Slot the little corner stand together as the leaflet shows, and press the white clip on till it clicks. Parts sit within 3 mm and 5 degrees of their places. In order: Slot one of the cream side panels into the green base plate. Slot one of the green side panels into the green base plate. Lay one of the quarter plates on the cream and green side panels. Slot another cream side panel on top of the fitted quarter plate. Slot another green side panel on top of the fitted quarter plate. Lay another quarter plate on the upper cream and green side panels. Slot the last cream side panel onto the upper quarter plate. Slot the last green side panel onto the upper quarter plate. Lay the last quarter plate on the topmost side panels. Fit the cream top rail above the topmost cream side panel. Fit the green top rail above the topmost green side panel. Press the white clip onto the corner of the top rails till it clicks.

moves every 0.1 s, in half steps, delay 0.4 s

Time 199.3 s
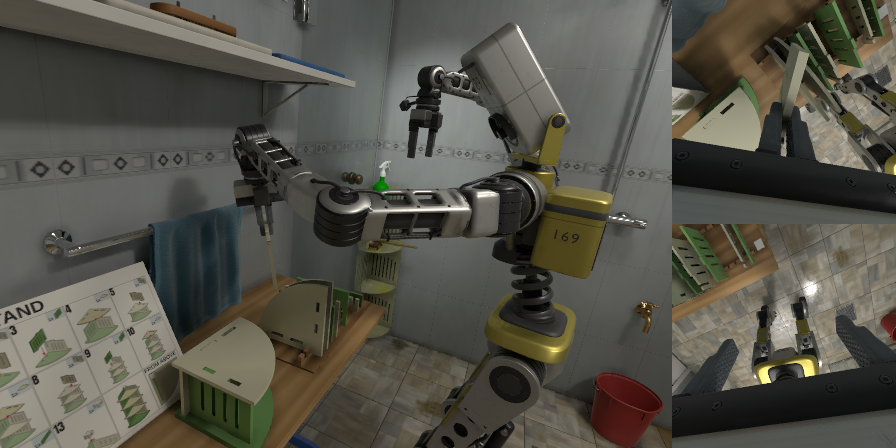C517 R565528518500600500561500579110e630482547 L462575445512598513598486512007e507543391

L470568437489540511500
L482552466493522507500
L493532487496510504500
hold
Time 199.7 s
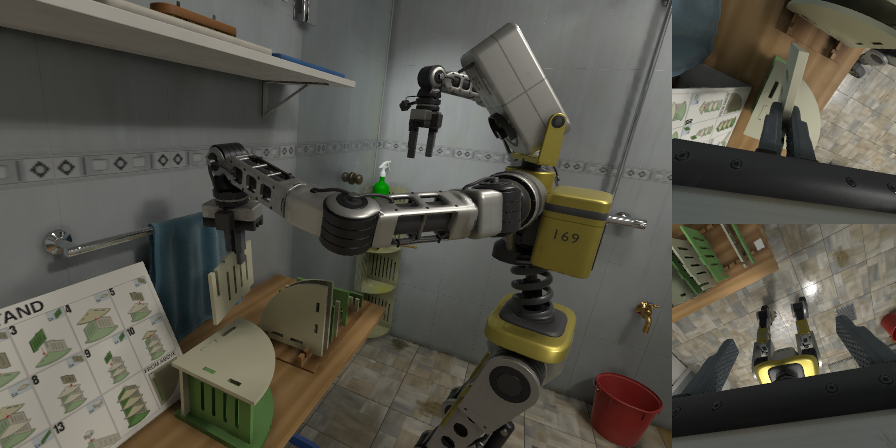C517 R564528518500600500561500579110e630483546 L452587424504600504595497470007e510545383

L500502500
hold
hold
L502508502
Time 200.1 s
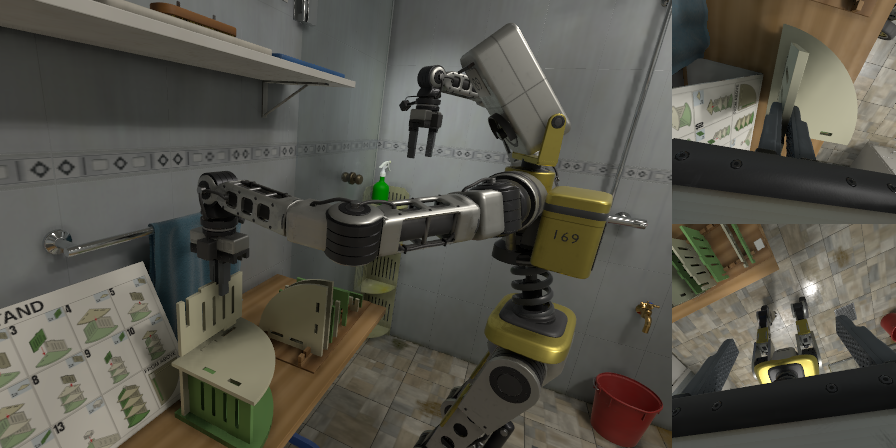C517 R564528518500600500561500579110e630483546 L448597417500600499590500456007e511547381

L502514502502500500500
L502518502
L500516500
L500510500
hold
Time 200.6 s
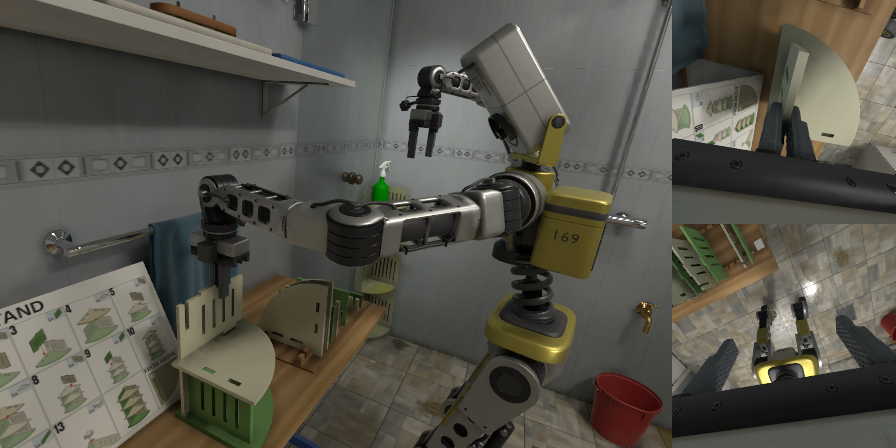C517 R565528518500600500561500579110e630483546 L448599417500600500590500456007e511548381

hold
hold
L500500500500500500514
hold
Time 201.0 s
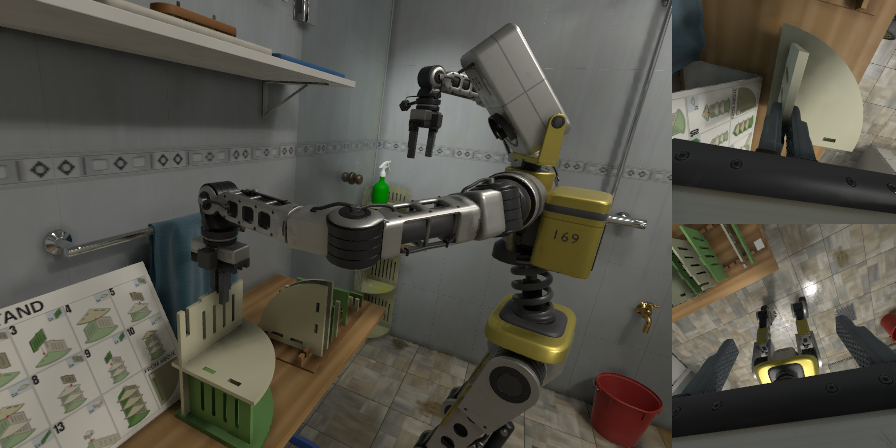C517 R565528518500600500561500579110e630483546 L448601417500600500590500456007e511548381

hold
hold
L500482500
L500448500
L510422515502508498500
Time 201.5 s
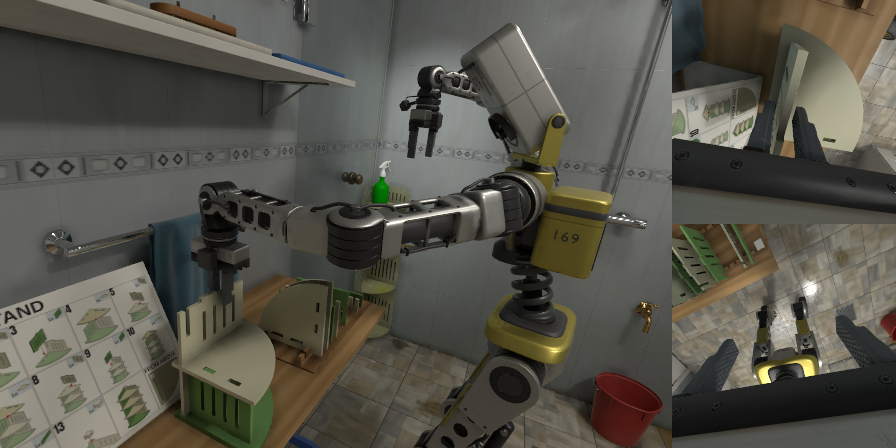C517 R565528518500600500561500579110e630483546 L448601417500600500590500456021e511548381

L524412540505524493500
L539426570509540491500
L554454593513554487500
L563484604513562485500
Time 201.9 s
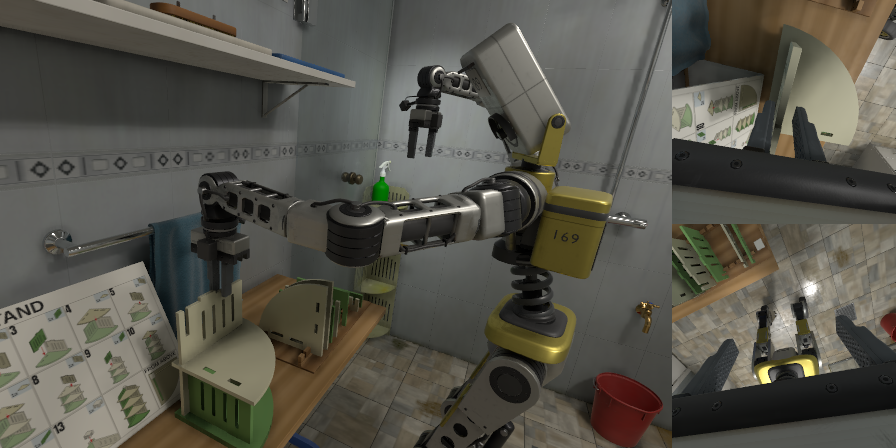C517 R565528518500600500561500579110e630482546 L449592418500600501589500454021e511546381

L565504606510566483500e483506550
L567520604506564481500e484508558
L568530602502564482500e485514568
L568538598500562484500e485510574
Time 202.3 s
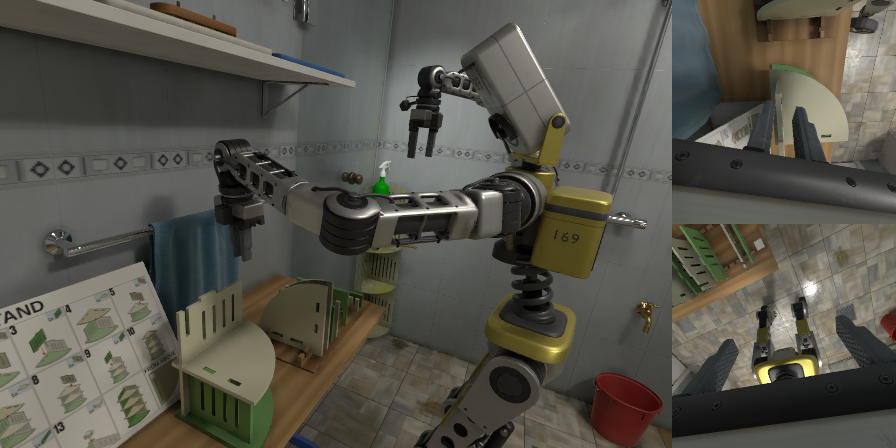C517 R565528518500600500561500579110e630483546 L460581436510599507567498425021e508545388

L566542594501560486500e491506571
L561548590501556488500e494512579
L559554589503554490500
L559560589503550494500
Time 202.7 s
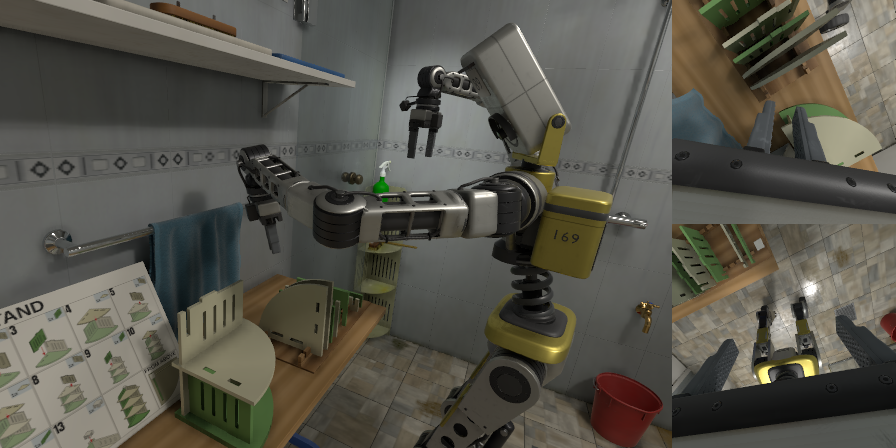C517 R564528518500600500561500579110e630482546 L474587458525597501524494403021e504547402

L557566585506546497500
L552572577506540499500
L543578566508532499500
L531572549506524499500
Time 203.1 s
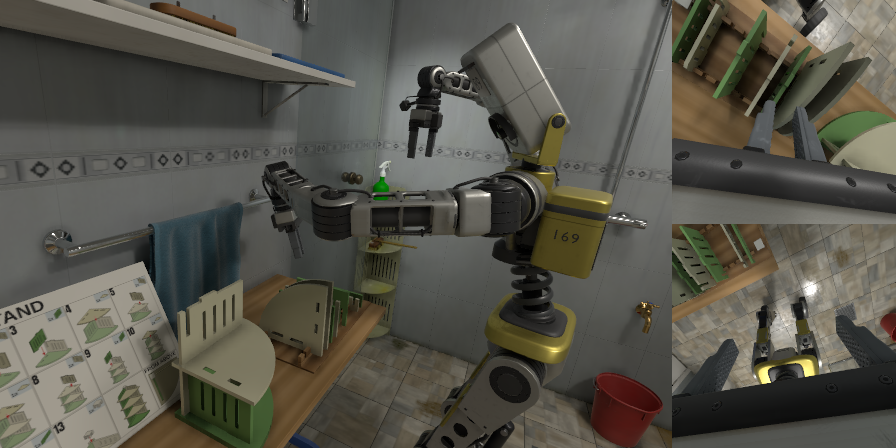C517 R564528518500600500561500579110e630482546 L487598477531595490484495401021e504551419

L517558526504512502500
L505534510502504502500
L500514502
hold
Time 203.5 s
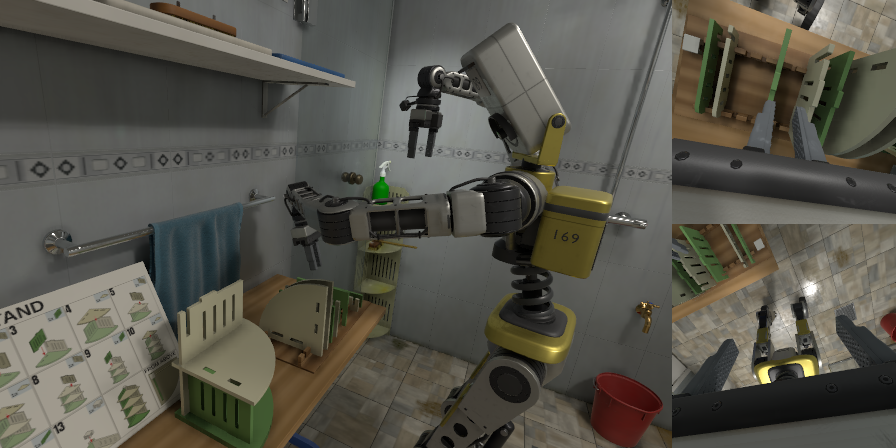C517 R565528518500600500561500579110e630482546 L496614491529595487459499409021e508558432

hold
hold
hold
hold
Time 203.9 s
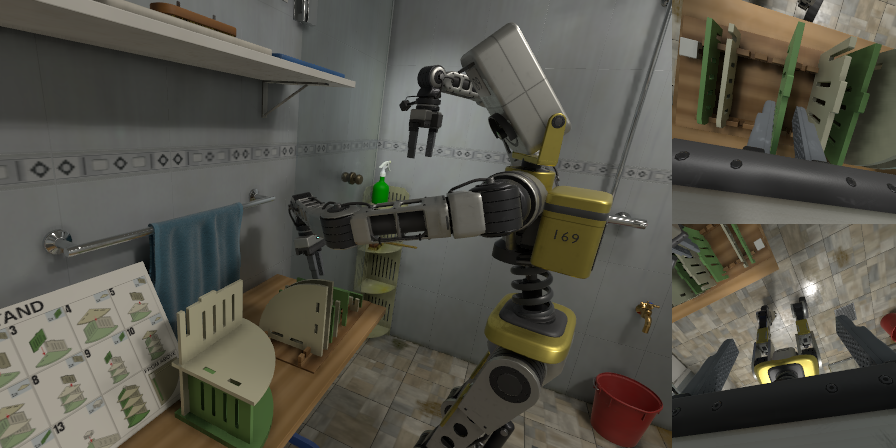C517 R565528518500600500561500579110e630482546 L497618493528595487458500409021e509560433

L500524498
L500546498e505512506
L500556500
L500548502
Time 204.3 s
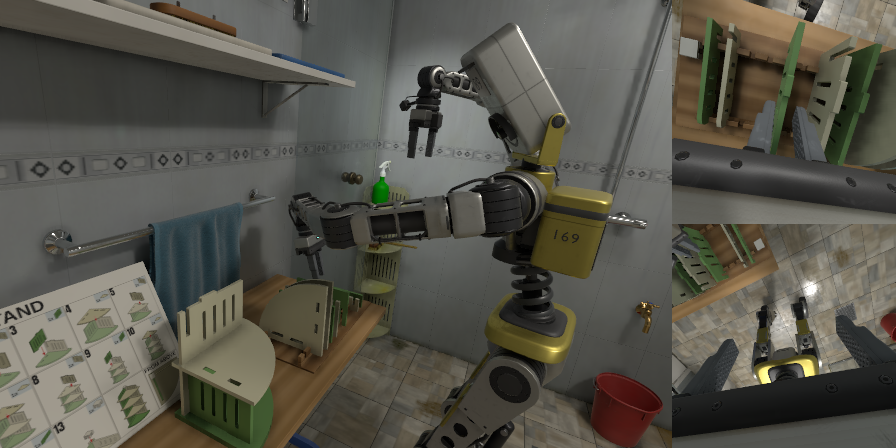C517 R565528518500600500561500579110e630482546 L497618493528595487458500409021e509560433

L502530500
hold
hold
hold
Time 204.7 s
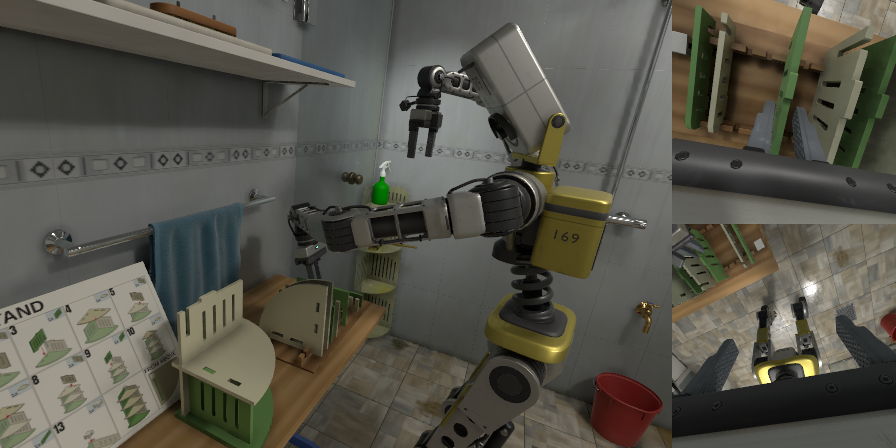C517 R565528518500600500561500579110e630482546 L497628493528595487458500409021e510564435

hold
L500500500500500500479
hold
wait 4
L500494500
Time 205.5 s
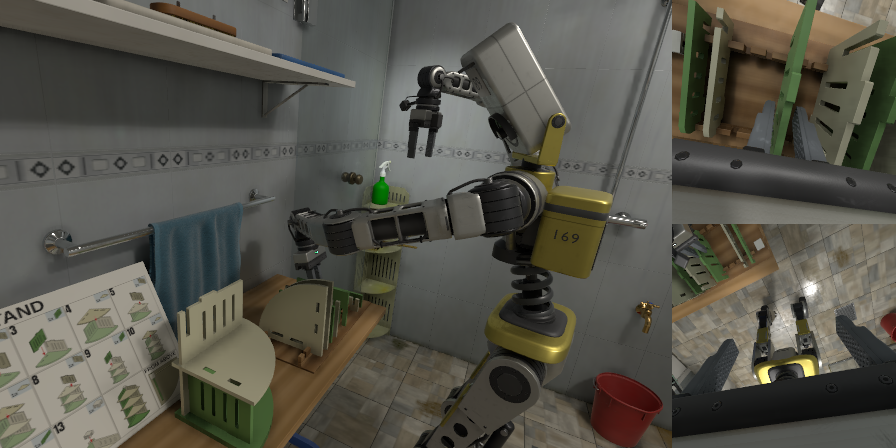C517 R565528518500600500561500579110e630482547 L497630493528595487458500409021e510564435

L500470500
L498440498500498500500
L491406495500488500500
L485384487500474502500
